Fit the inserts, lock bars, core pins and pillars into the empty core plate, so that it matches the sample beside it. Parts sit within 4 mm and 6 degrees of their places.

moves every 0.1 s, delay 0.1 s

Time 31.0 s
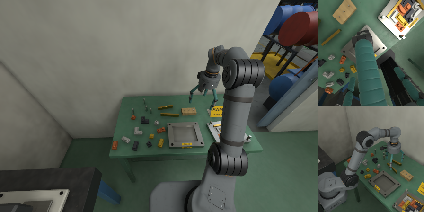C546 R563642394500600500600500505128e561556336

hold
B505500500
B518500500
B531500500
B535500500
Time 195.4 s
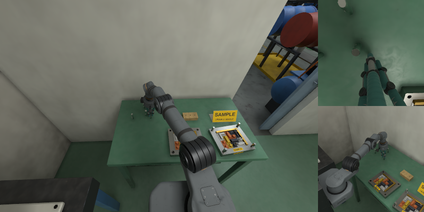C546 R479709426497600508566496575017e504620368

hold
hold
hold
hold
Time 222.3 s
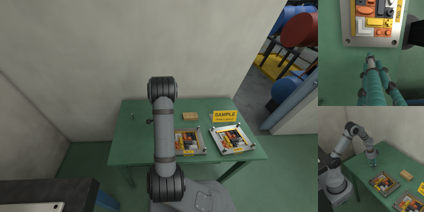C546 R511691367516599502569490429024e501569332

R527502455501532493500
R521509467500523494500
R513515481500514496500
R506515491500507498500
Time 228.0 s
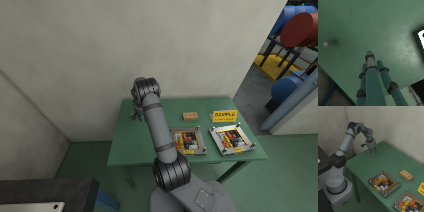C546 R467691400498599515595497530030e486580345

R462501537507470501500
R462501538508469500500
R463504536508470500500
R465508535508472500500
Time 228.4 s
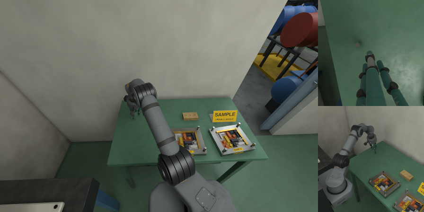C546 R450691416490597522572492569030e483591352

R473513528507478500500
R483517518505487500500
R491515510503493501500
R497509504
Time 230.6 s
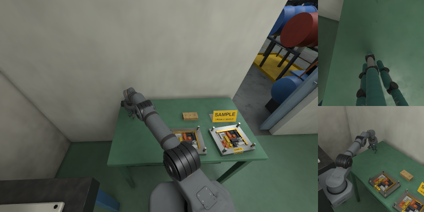C546 R439707426484595527549484586030e481621358

hold
hold
hold
hold
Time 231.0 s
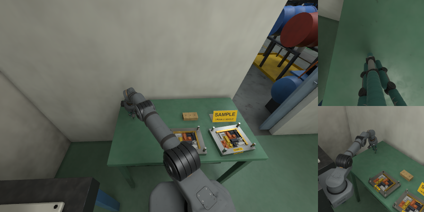C546 R439708426484595527549484586019e481621358

hold
hold
hold
R500495500
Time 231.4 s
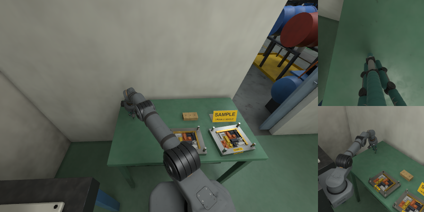C546 R439708426484595527549484586019e481621358

R501489500
R507482496499499500500
R516478492499497500500e505455499
R530480486499493500500e513446494
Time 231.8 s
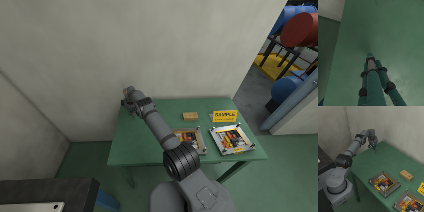C546 R441703426484595526548484586019e481614358

R541485480499491499500
R546490477499491499500
R547494476498490499500
R548496477498489499500
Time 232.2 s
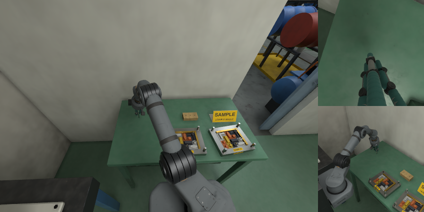C546 R457696419481595525538483591019e489591356

R547496477498489499500
R547495477498490500500
R546495477498490500500
R546495477498489500500
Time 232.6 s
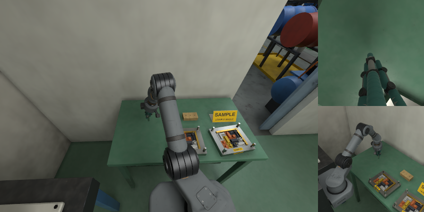C546 R478694409478595521523484596018e504579355

R546495477499489500500e532487494
R546495477499489501500e532491493
R545496477499489501500e533492494
R545500478499490500500e534493497
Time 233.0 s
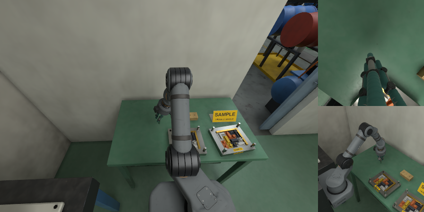C546 R498691400474595517507484598018e518572353

R541505480499491500500
R530511486499493500500
R516515491499496500500
R506514496
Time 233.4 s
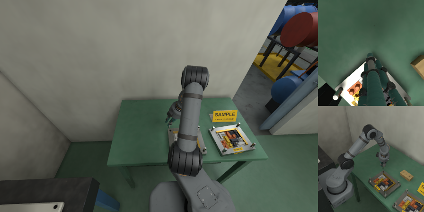C546 R516692392471595513494484599018e531571352

R501510499
R500505500
hold
hold
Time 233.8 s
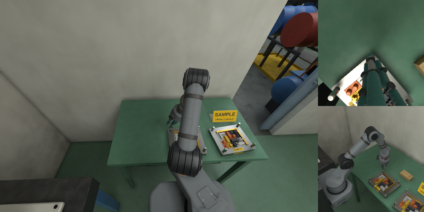C546 R518697391472595512492485599018e533575354

hold
R500501500
R501503500
R502504499
R501505499
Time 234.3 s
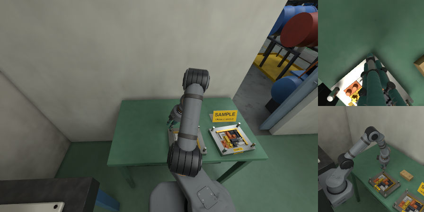C546 R518698391472595512492485599018e533575355

R500505500
R500505500
R500505500
R501505500501500500500
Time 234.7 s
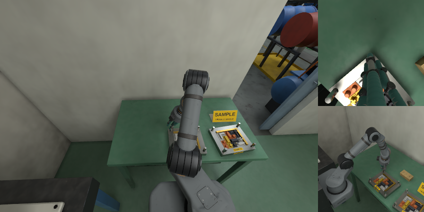C546 R518700390472595512492485599018e534577355

R500505500
R500505500
R500506500
R500506500
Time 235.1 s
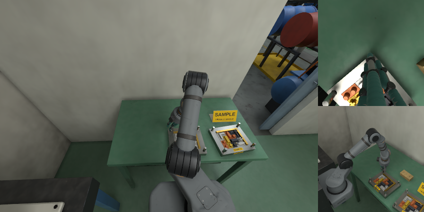C546 R518703391471595513492484598018e534579356

hold
hold
hold
R501500499500500500510
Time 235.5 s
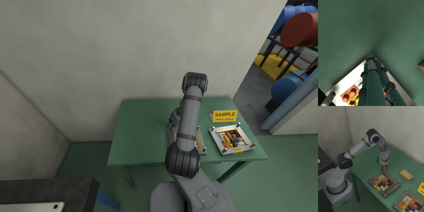C546 R518704391472595513492484598018e534580357

R501500500500500500506
R500500500
hold
R500498500
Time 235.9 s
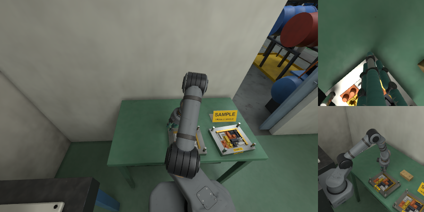C546 R518704390472595513492484598025e534580357

R500492500
R500486500
R500482500
R500483500
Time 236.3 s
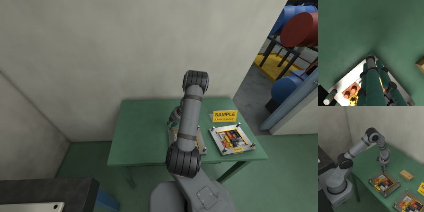C546 R518700391472595513492484598025e533578355

R500491499
hold
hold
R500494501499500500540
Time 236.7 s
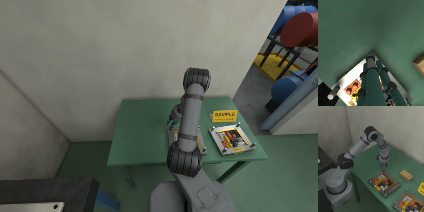C546 R518696390472595513492484598025e533574353

R501486500499500500540
R503476497499500498540
R506467495498500495540
R511466491495500491540
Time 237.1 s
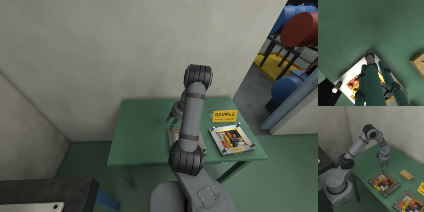C546 R519688390474596512492486599043e533569351

R516470487493500487533
R519475487493500486500
R516481489494500487500
R512487492495500490500
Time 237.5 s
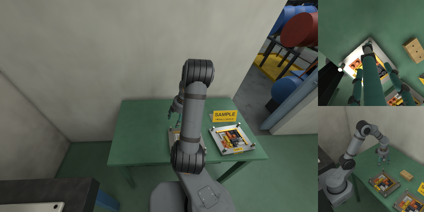C546 R526675385492600504490495599078e529559342

R507492495496500494500
R504496498498499497500
hold
hold
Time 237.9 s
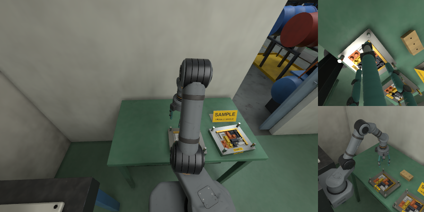C546 R529672383500600500490500599080e526558340

hold
hold
hold
hold
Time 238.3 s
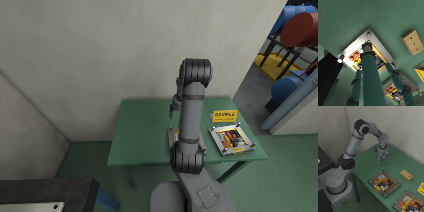C546 R529672383500600500489500599080e526558340

hold
hold
hold
hold
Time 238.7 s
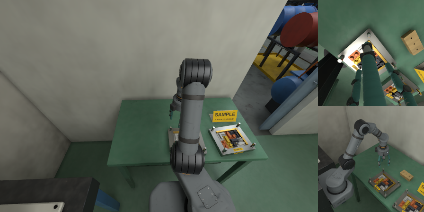C546 R529672383500600500489500599080e526558340

done
